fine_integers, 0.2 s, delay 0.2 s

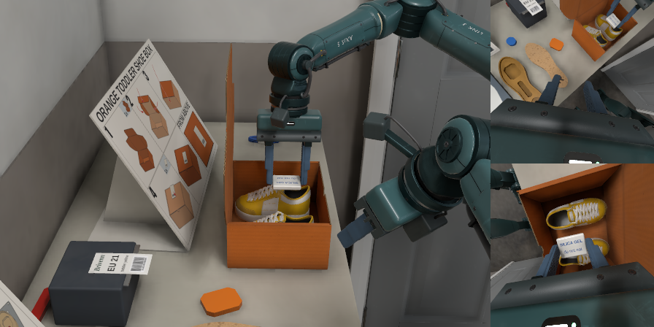R 498 -182 120, -1 15 -99, 100 8 0, 50. L 391 125 226, 41 -45 -79, -74 -68 0, 46. Base. Camera 476 757 655, 9 -87 -48, -99 -11 0
49771,-18211,12049,-20518,-22286,-1581,5012,39118,12535,22605,25148,-11049,8577,4597,0,0,0

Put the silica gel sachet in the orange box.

50248,-18241,7933,-20521,-22281,-1573,4747,39123,12533,22608,25149,-11049,8577,4597,1,-3,0
